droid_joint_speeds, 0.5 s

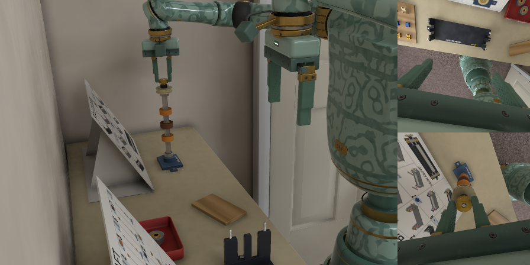R joints 93 57 -77 75 129 -124 -18, 528 -432 298, -1 -1 -100, -98 20 1, 29. L joints 123 57 -94 108 156 -128 100, 420 278 419, 1 -1 -100, 1 -100 1, 110. Torso joints 366. Base. Camera 722 959 671, -20 -91 -37, -97 23 -4

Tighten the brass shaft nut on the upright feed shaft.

[0.19, 0.02, -0.31, 0.00, 0.03, 0.19, 1.88, 0.86, 0.00, 0.00, 0.00, 0.00, 0.00, 0.00, 0.00, 0.00, 0.000, 0.000, 0.000, 0.000]
